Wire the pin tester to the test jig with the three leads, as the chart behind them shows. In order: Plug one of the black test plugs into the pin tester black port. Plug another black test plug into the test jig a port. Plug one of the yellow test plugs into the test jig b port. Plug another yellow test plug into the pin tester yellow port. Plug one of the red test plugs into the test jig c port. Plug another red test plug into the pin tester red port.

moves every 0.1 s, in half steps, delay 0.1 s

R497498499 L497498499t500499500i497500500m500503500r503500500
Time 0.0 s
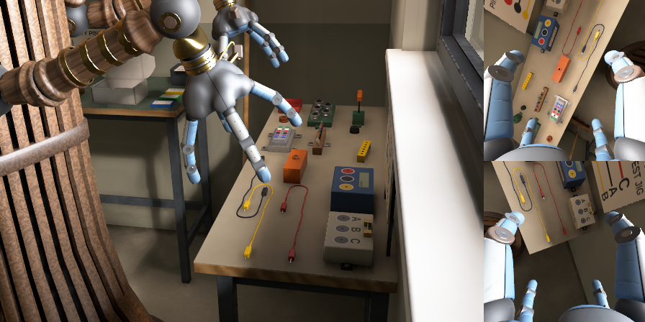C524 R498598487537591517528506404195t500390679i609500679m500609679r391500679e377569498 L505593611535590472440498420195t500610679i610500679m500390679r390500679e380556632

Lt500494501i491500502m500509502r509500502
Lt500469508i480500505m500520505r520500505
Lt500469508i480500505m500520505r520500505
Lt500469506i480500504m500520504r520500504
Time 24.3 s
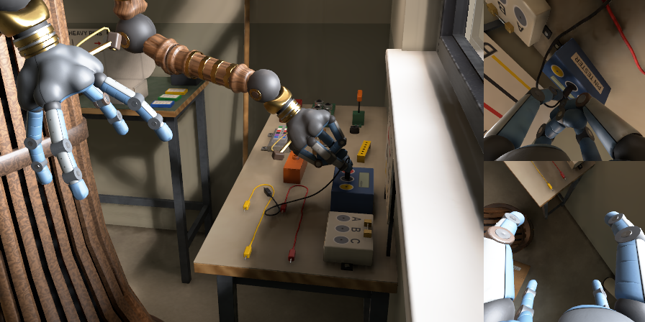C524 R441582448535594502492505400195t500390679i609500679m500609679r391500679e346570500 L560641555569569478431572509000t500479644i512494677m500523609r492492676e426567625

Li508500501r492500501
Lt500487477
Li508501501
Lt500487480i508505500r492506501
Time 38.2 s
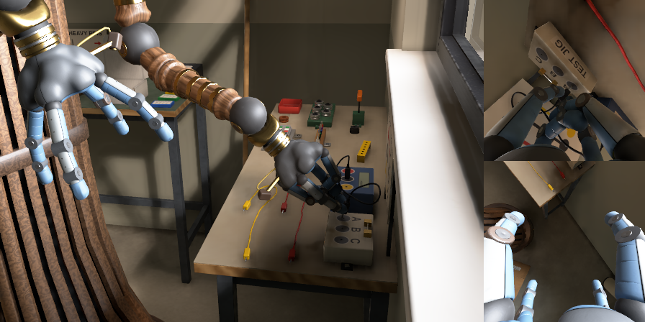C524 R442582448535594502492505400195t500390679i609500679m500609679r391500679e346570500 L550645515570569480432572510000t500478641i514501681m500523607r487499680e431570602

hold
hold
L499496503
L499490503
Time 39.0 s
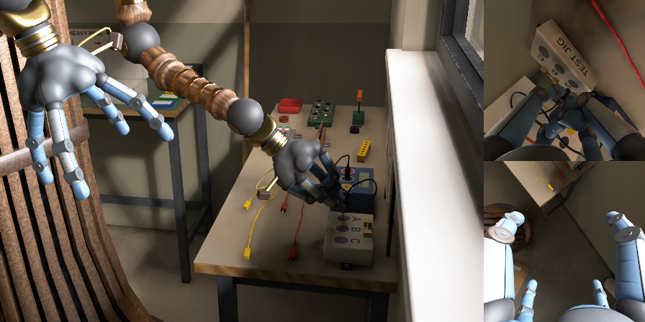C524 R442582448535594502492505400195t500390679i609500679m500609679r391500679e346570500 L549644515573565478435576508000t500478641i514503681m500523607r487502680e431570605

hold
L497500503497500499500
hold
hold
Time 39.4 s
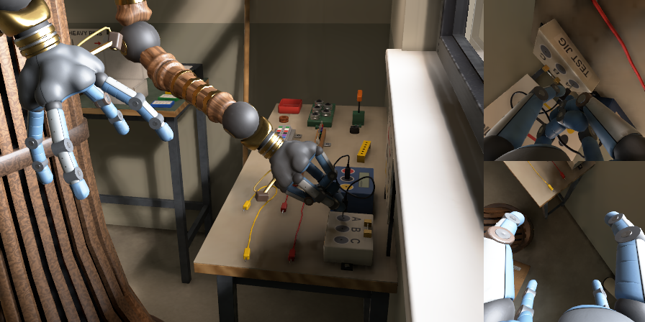C524 R442582448535594502492505400195t500390679i609500679m500609679r391500679e346570500 L549644515575562477438578506000t500478643i514503681m500524606r487502680e431570607

L496500501499500496500
L494502500498500494500
L496504501
L503504503
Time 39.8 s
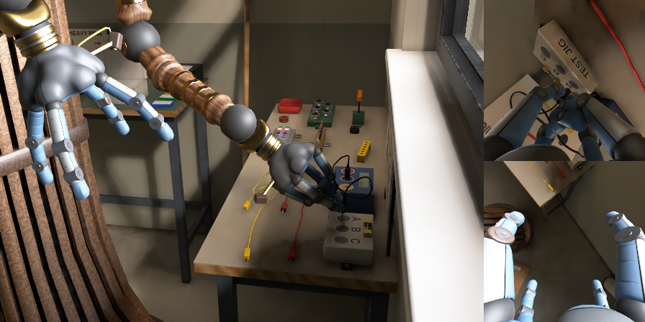C524 R442582448535594502492505400195t500390679i609500679m500609679r391500679e346570500 L548644515576560476439579505000t500478642i514503681m500523607r487502680e430570608

L505504503
L503502503
L501504502
L498506501
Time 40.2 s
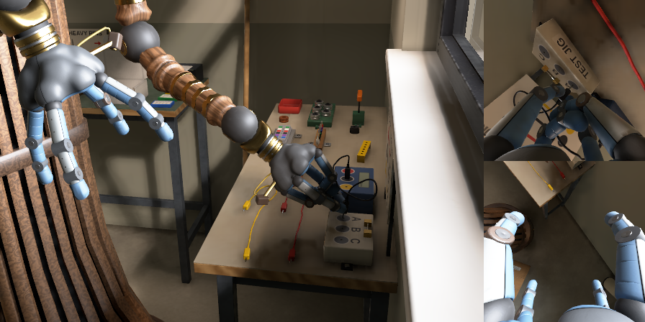C524 R442582448535594502492505400195t500390679i609500679m500609679r391500679e346570500 L550645515577560476440579505000t500478642i514502681m500523606r487501680e430570607

hold
L497504503
hold
L499504503502500499500
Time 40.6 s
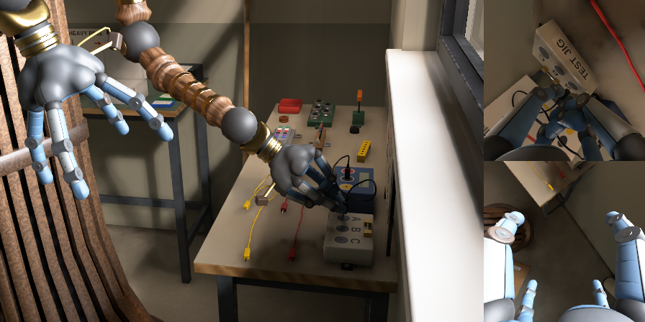C524 R442582448535594502492505400195t500390679i609500679m500609679r391500679e346570500 L549645515577560476440580505000t500478642i514501681m500523606r487499680e430570607

hold
hold
hold
hold
L500506506
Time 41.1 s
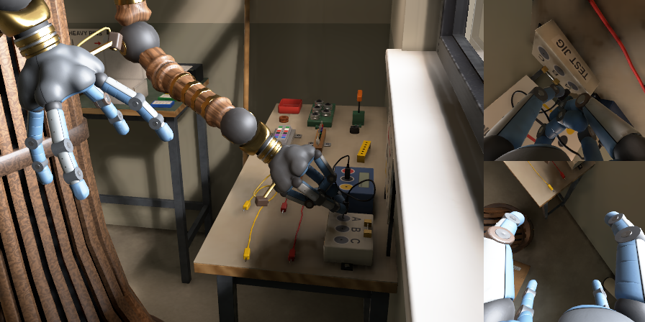C524 R442582448535594502492505400195t500390679i609500679m500609679r391500679e346570500 L549645515577559476440580505000t500478641i514501681m500523607r487499680e430570607

L500508506
L501508508
hold
hold
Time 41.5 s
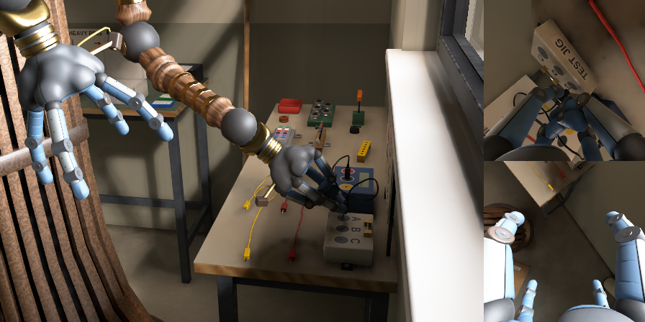C524 R442582448535594502492505400195t500390679i609500679m500609679r391500679e346570500 L549646515577559476440580505000t500478642i514499681m500524606r487499680e430570607

L501508502
L499504498
Lt500488481
L494498502
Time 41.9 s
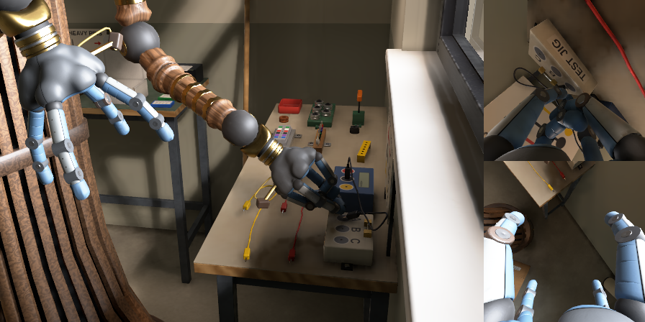C524 R442582448535594502492505400195t500390679i609500679m500609679r391500679e346570500 L550647516577560476440580506000t500478641i508503678m500523606r492502677e430570606

hold
Lt500488480
hold
Li508497501r492498501
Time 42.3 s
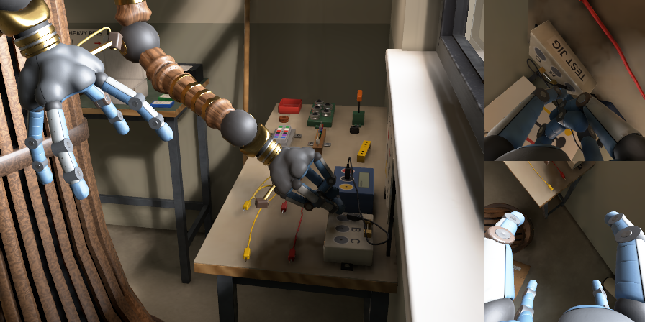C524 R442582448535594502492505400195t500390679i609500679m500609679r391500679e346570500 L549647516577560476440580506000t500478642i508503678m500523606r492502677e430570607

hold
Li508498501r492499501
Lt500488481i508500501r491500501
Li508500501r492500501
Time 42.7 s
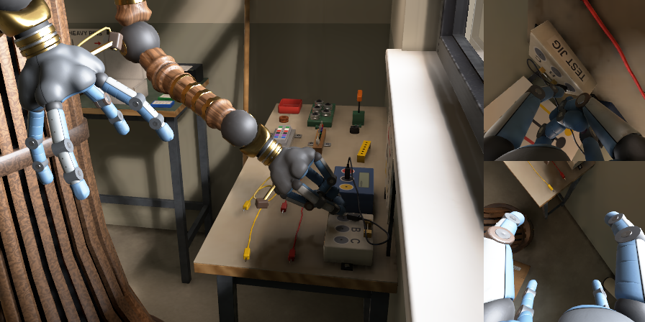C524 R442582448535594502492505400195t500390679i609500679m500609679r391500679e346570500 L549647516577560476440580506000t500478642i515500678m500523606r485500678e430570606

Lt500488480
Lt500488479
Li502500500
Lt500488481
hold
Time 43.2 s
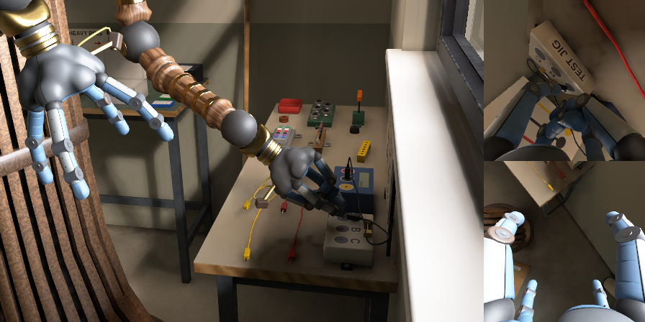C524 R442582448535594502492505400195t500390679i609500679m500609679r391500679e346570500 L549647516577560476440580506000t500478641i522500679m500523606r478500679e430570606

hold
L508496499508506510500
L517492494514512523500t500488481
L518492492518514528500
L518494492518516530500
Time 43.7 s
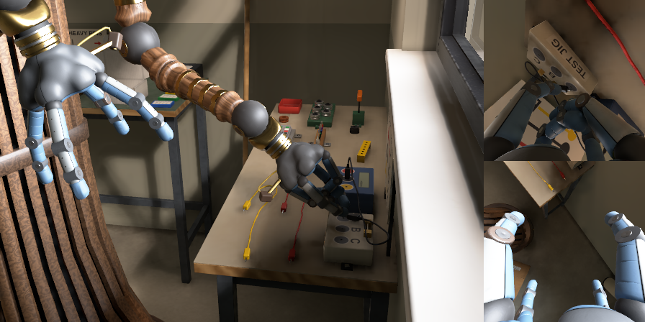C524 R442582448535594502492505400195t500390679i609500679m500609679r391500679e346570500 L551647515568569477432572514000t500478642i522500679m500523606r478500679e431570603

L520494491518516530500
L520500491518514528500t500488480
L519506494514512523500t500488479m500502505e520484401
L516512497508506512500
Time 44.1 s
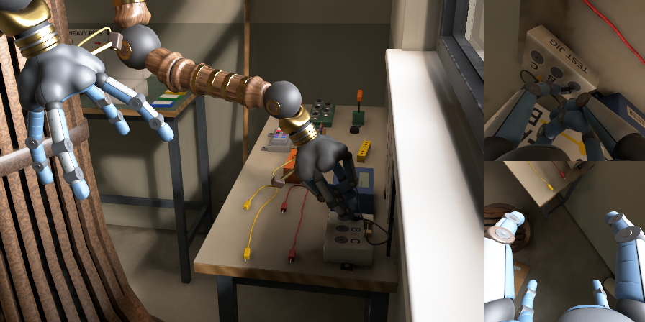C524 R442582448535594502492505400195t500390679i609500679m500609679r391500679e346570500 L556647513549585480421553531000t500478643i522500679m500524605r478500679e434569585

L509512497
L505506503
L501500502
hold
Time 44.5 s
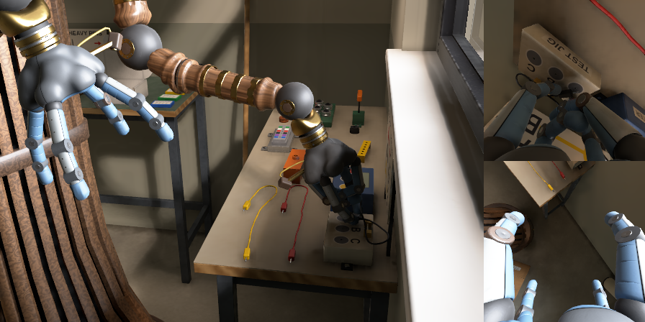C524 R442582448535594502492505400195t500390679i609500679m500609679r391500679e346570500 L558650512546587481420550533000t500478641i522500679m500523606r478500679e436567576

hold
hold
hold
L501500502500512500500
L501500504500522500500
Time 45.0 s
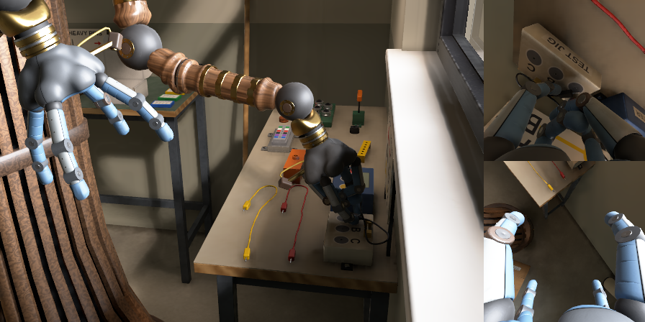C524 R442582448535594502492505400195t500390679i609500679m500609679r391500679e346570500 L558650512546587480420550534000t500478642i522500679m500524605r478500679e436567576

L500498506499524498500
L499498503499524498500
L499498503498516501500
L499500503
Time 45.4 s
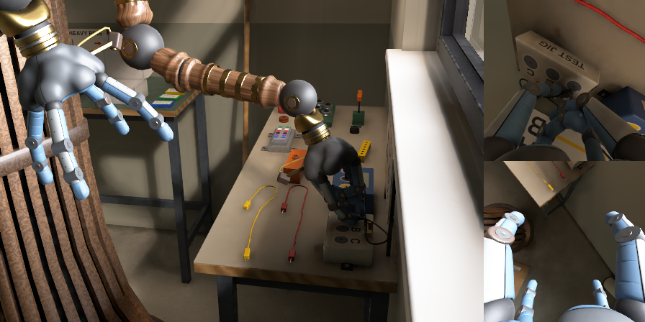C524 R442582448535594502492505400195t500390679i609500679m500609679r391500679e346570500 L558650513542586473428550548000t500478641i522500679m500523605r478500679e437567578

L499500503500500500500
hold
hold
L499498503
L499496503
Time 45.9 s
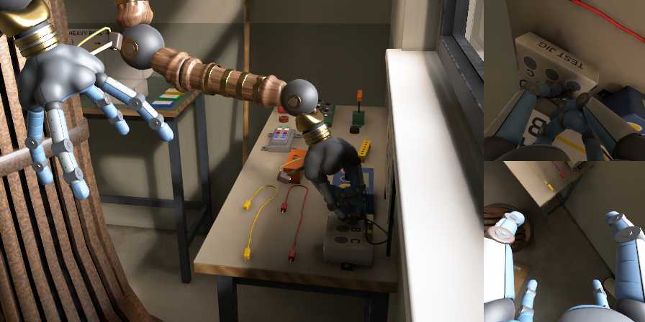C524 R442582448535594502492505400195t500390679i609500679m500609679r391500679e346570500 L558650513542586472428550548000t500478642i522500679m500524605r478500679e437567579

hold
Lm500501506
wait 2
Li492500499r508500499
hold
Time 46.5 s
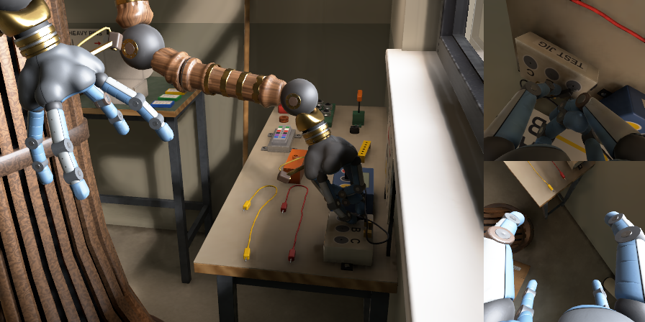C524 R442582448535594502492505400195t500390679i609500679m500609679r391500679e346570500 L558650513542587472428550548000t500478641i522500679m500523605r478500679e437567579

Li492500499r508500499
Li490500498r510500498
Li490500497r509500498
Li490500497r509500498
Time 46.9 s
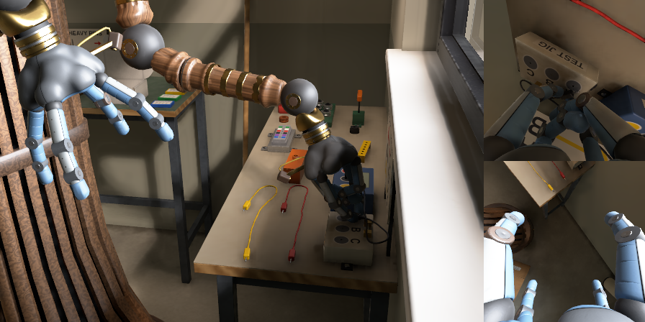C524 R442582448535594502492505400195t500390679i609500679m500609679r391500679e346570500 L558650513542587472428550548000t500478642i515500679m500524605r485500679e437567579

Li488500495r511500496
Li487500494r512500495
hold
Lt500488481
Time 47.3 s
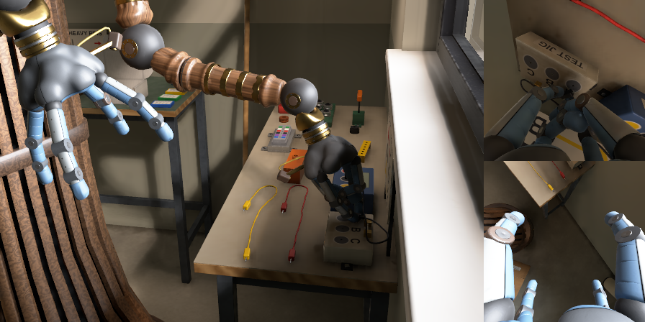C524 R442582448535594502492505400195t500390679i609500679m500609679r391500679e346570500 L558649513542586472428550548000t500477641i514500680m500523605r486500681e437567579

hold
hold
hold
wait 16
L500506500
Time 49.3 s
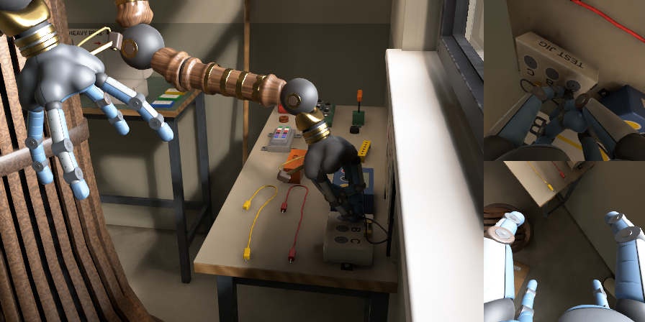C524 R442582448535594502492505400195t500390679i609500679m500609679r391500679e346570500 L558649513542586472428550548000t500477641i514500680m500523605r486500681e437567579

L500512500
L498506501
L496496501m500502505
L490466501
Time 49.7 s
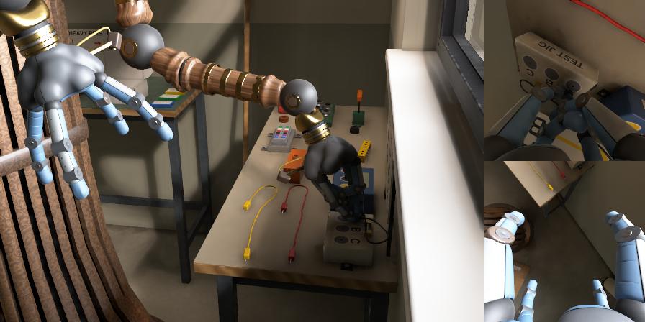C524 R441582448535594502492505400195t500390679i609500679m500609679r391500679e346570500 L558650513542586472428550548000t500477642i514498680m500523605r486499680e437567579

L477436499500498500500
L449432498500484500500r512499494
L427446497500468500500t500489482
L427468495500458500500
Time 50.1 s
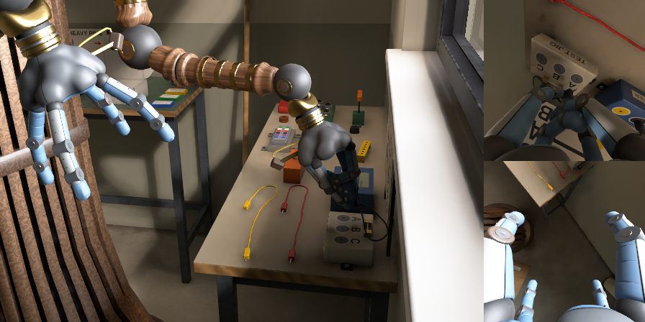C524 R442583448534594502492505400195t500390679i609500679m500609679r391500679e346570500 L552639512543587475426550544000t500477641i514499680m500523605r486501681e434569587

L436488492500450500500
L442500490500444500500
L443504487500440500500
L444504489501438502500
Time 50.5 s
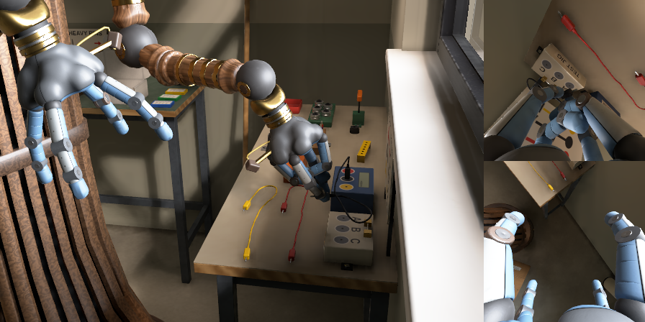C524 R442582448535594502492505400195t500390679i609500679m500609679r391500679e346570500 L538635511550586491415551515000t500478642i514499680m500523604r486500681e431570593

L442502492501436502500
L442504492500434500500
L444506491500436500500
L449514492503436501500e486482412
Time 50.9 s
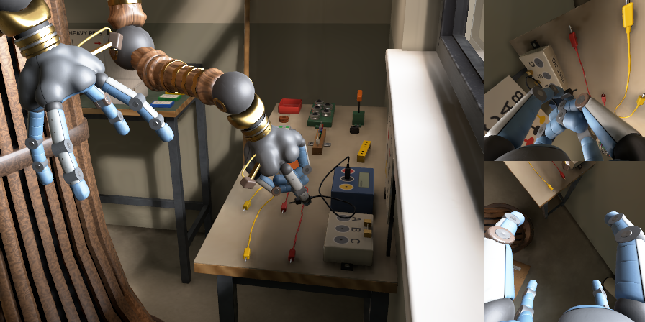C524 R442582448535594502492505400195t500390679i609500679m500609679r391500679e346570500 L526637510548587514418550473000t500477641i514499680m500523605r486500681e430569583

L451526491503436501500
L454542490501436502500
L469556496500436500500
L480562498500448500500
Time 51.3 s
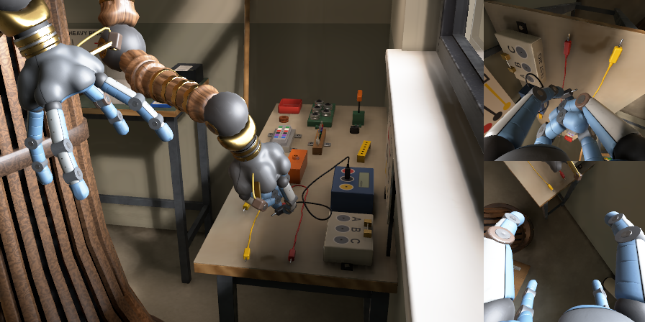C524 R442582448535594502492505400195t500390679i609500679m500609679r391500679e346570500 L515643508535587536440550438000t500478641i514499680m500523605r486500681e428564565

L489562499500470500500
L494554502498486501500
L497540503
L499524504
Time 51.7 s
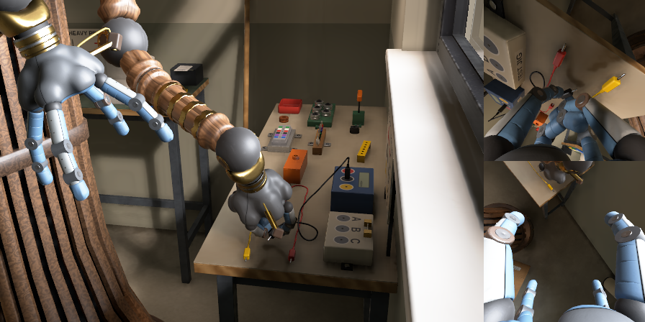C524 R442583448535594502492505400195t500390679i609500679m500609679r391500679e346570500 L512656508524586544459551424000t500477642i514499680m500523605r486500681e432559552

hold
hold
L501502502t500489481
hold
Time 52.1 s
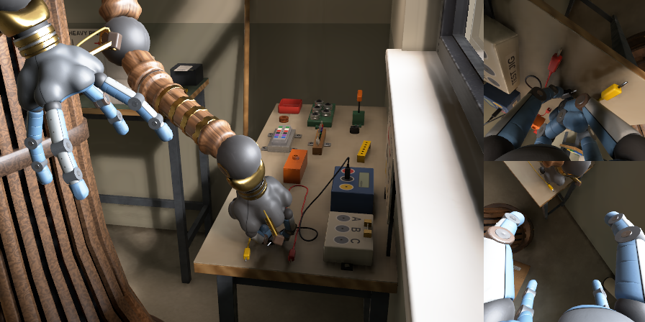C524 R441582448535594502492505400195t500390679i609500679m500609679r391500679e346570500 L512660508524587544459550424000t500478641i514499681m500523605r487500681e433558551

hold
Lt500488481i507500500r493500500
Li508500501r492500501
L499500504i508500501r492500501
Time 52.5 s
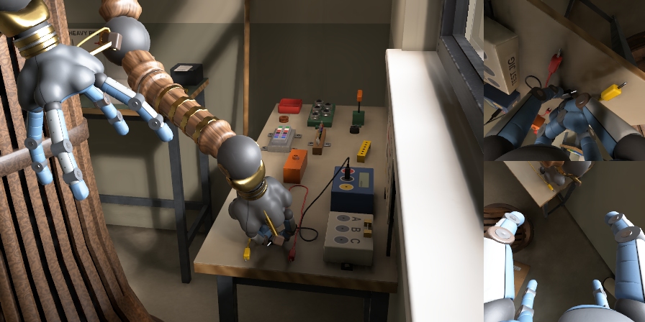C524 R442583448535594502492505400195t500390679i609500679m500609679r391500679e346570500 L512660508524587544458550424000t500477641i515498680m500524604r486499680e434558551

Li510500501r490501502
Lt500489482i508501502r491501503
Li506501502r493502503
hold
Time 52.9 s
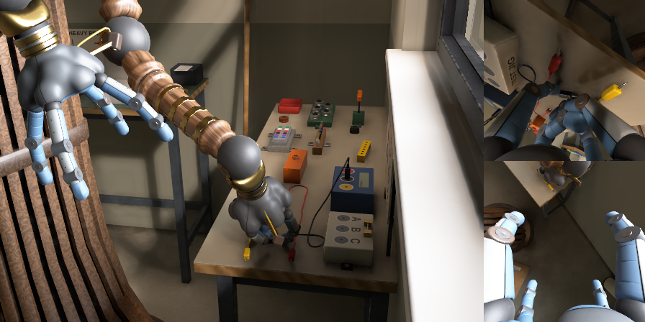C524 R442582448535594502492505400195t500390679i609500679m500609679r391500679e346570500 L512660508524587544458550424000t500477641i524498681m500523605r479498680e433558551

hold
hold
L501486502492504509500
L501474502483510518500
L502474506475514525500t500488480i494500498r505500498
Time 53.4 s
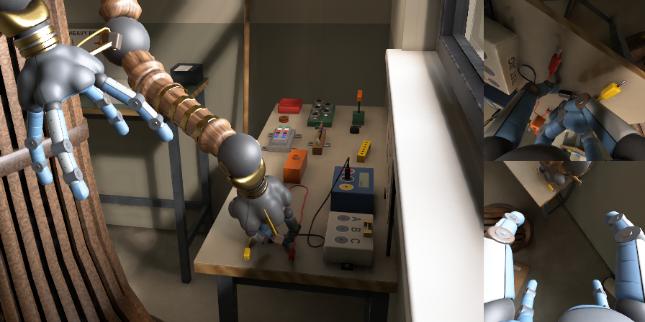C524 R442583448535594502492505400195t500390679i609500679m500609679r391500679e346570500 L512659507523588542456547423000t500477642i526498682m500523604r475499683e433559552

L503480508470516531500i495501498r505500497
L503486508475512525500i496501497r503500497
L501494504487506513500m500501506r501500498
Lr499500499
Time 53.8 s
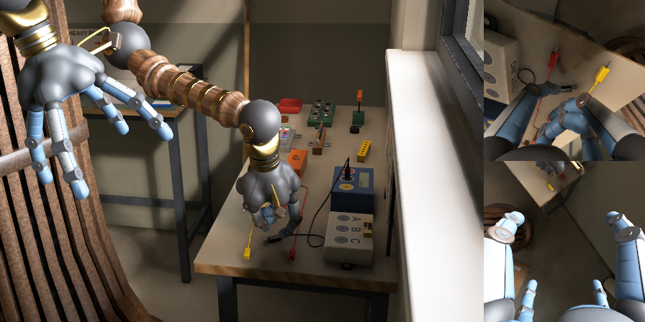C524 R442582448535594502492505400195t500390679i609500679m500609679r391500679e346570500 L512654508508597522442523422000t500477643i522499680m500524603r479500680e432563562

hold
hold
L499494504494504506500
L500490506485510518500
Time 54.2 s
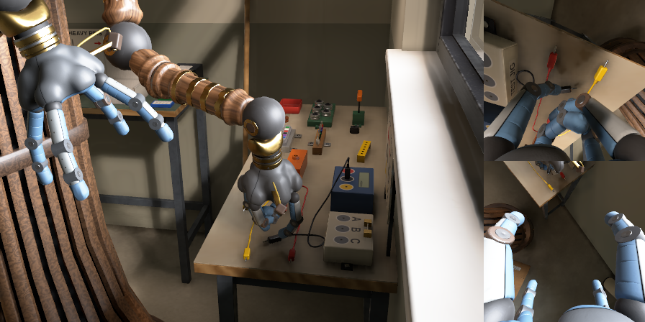C524 R442583448535594502492505400195t500390679i609500679m500609679r391500679e346570500 L512655507507598520441521422000t500477641i522500679m500523604r478500679e432563562

L503488508475512525500
L503488508470514531500
L504490507469518533500
L504490507469518533500m500501506
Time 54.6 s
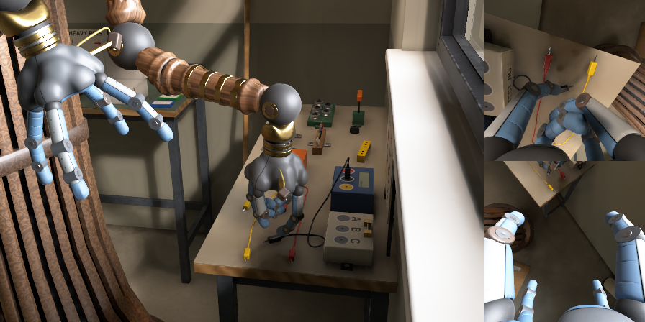C524 R442582448535594502492505400195t500390679i609500679m500609679r391500679e346570500 L512652507491600504432497427000t500477642i522500679m500523603r478500679e434564564

L504492507469516533500m500501506
L504492507469516533500
L507492508468516532500
L509494509470516531500
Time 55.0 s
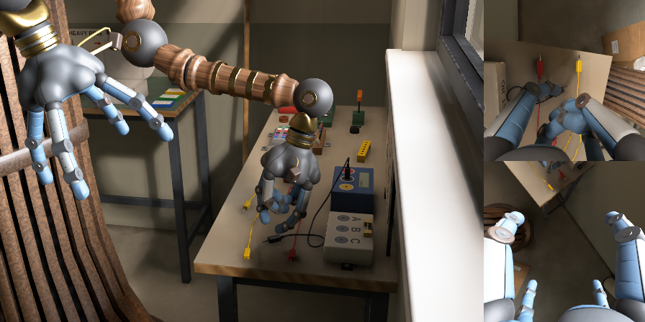C524 R442582448535594502492505400195t500390679i609500679m500609679r391500679e346570500 L512651508466593483428463441000t500477641i522500679m500523604r478500679e443561561

L511502513472516530500e589460464
L511508513474516530500e602450466
L506506506480512521500e587456482
Le544476494
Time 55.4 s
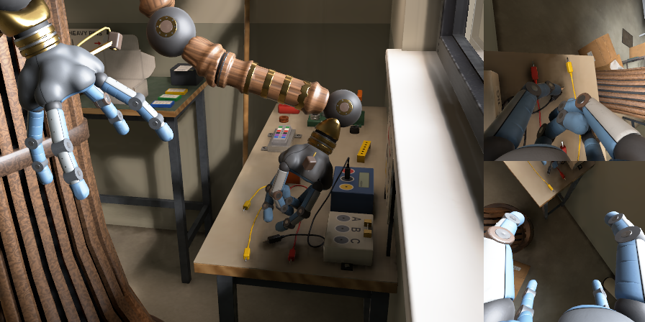C524 R442582448535594502492505400195t500390679i609500679m500609679r391500679e346570500 L514651509443577469434436461000t500477641i522500679m500523603r478500679e462553555

L497500503t500489480
Lm500501506
hold
L498498501500500500500
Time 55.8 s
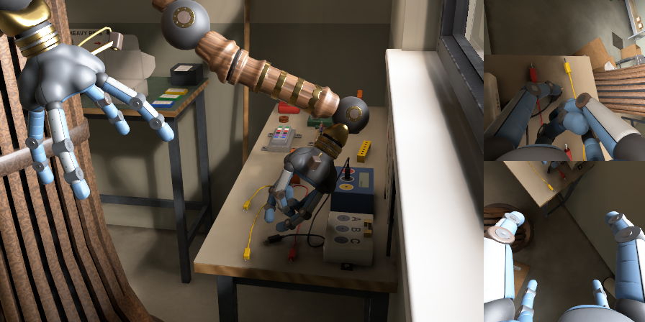C524 R442582448535594502492505400195t500390679i609500679m500609679r391500679e345570501 L514651510440573468436432465000t500477640i522500679m500523603r478500679e466551554

hold
hold
hold
L499512503500502500500
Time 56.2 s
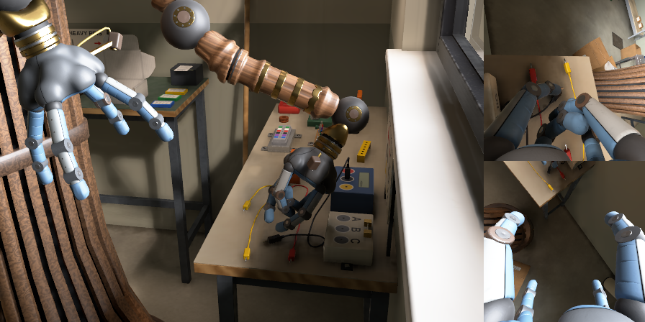C524 R442582448535594502492505400195t500390679i609500679m500609679r391500679e346570501 L514651509440573468436432465000t500477641i522500679m500523603r478500679e467551554

L500526500499504498500
L502528499497504499500
L501526502m500501506
L500520500
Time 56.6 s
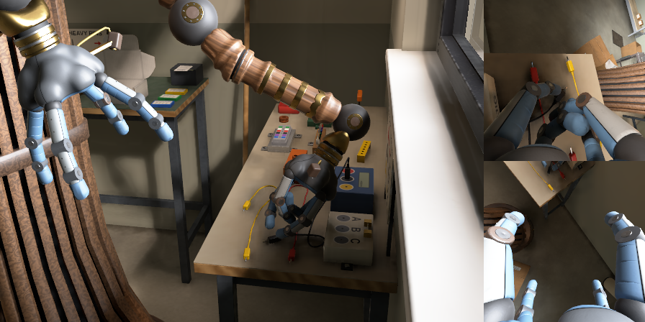C524 R442582448535594502492505400195t500390679i609500679m500609679r391500679e345570501 L515656509439573469435432467000t500477641i522500679m500523602r478500679e473548555

L500514500
L499508503
L498504501
hold
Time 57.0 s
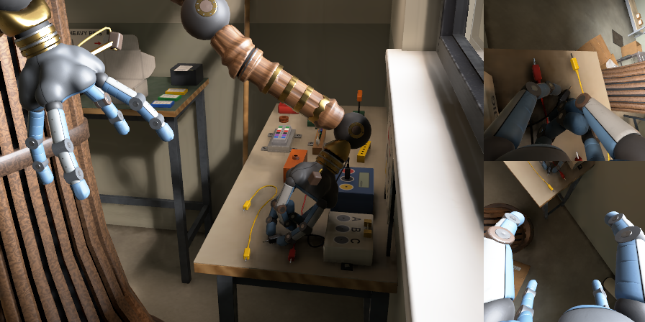C524 R442582448535594502492505400195t500390679i609500679m500609679r391500679e345570501 L515660509439573469435431468000t500477640i522500679m500523603r478500679e478546557

hold
Lr499499499
hold
Lr499499499
Li501500500m500501506
Li502500500r500500501
L496496501m500502505
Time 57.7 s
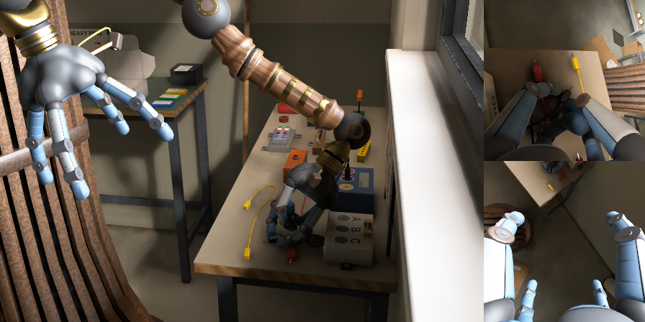C524 R442582448535594502492505400195t500390679i609500679m500609679r391500679e345570501 L515660509439573469435432467000t500477640i522500679m500522603r477499678e478546557

Li501500500
Lr501501500
Li499500500
hold
L495496504502502499500
L493496504
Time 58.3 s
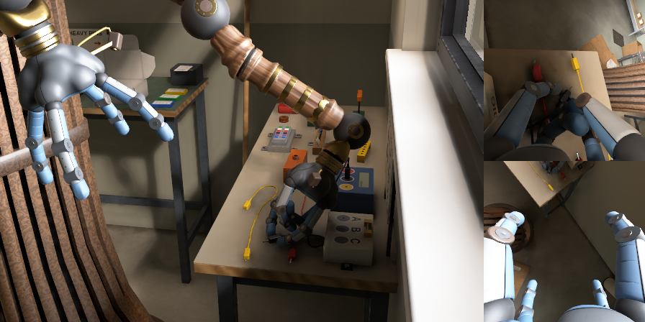C524 R442582448535594502492505400195t500390679i609500679m500609679r391500679e345570501 L515660509439573469435432467000t500477641i523500679m500523602r478500679e478546557

L493498504
hold
hold
hold
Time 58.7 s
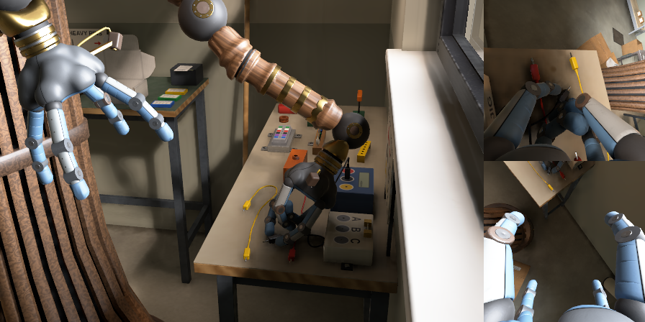C524 R442582448535594502492505400195t500390679i609500679m500609679r391500679e345570501 L514660509439573470434432467000t500477640i522500679m500523602r478500679e476547557

Li492500499r508500499
hold
Li492500499r508500499
Li490500497r510500497
Li490500497r510499497
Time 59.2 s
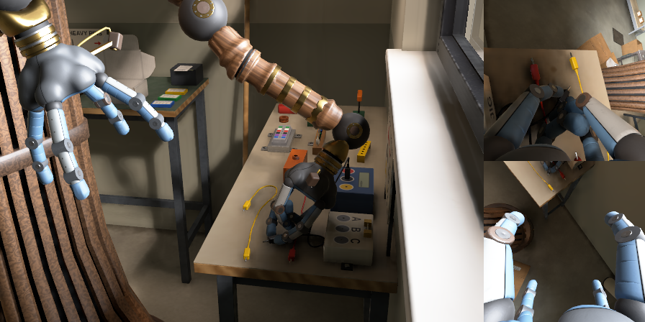C524 R442582448535594502492505400195t500390679i609500679m500609679r391500679e345570501 L514660509439573470434432467000t500477641i516500679m500523602r485500678e477547557

Lr510499497
Li490500497r511499496
Li488500496r512499495
L496498501i488500495r512499494
hold
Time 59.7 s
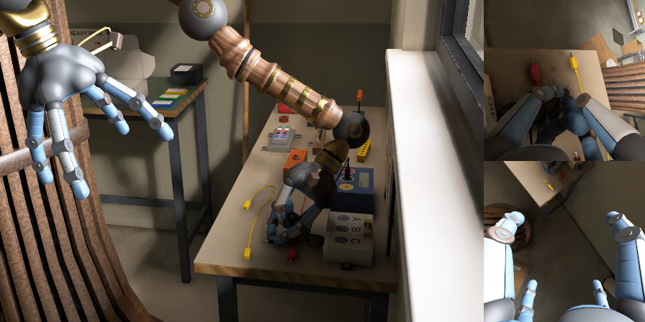C524 R442582448535594502492505400195t500390679i609500679m500609679r391500679e345570501 L515660509439573470434432467000t500477640i514500680m500523602r486500680e477547557

hold
hold
hold
L496510501
L496518501
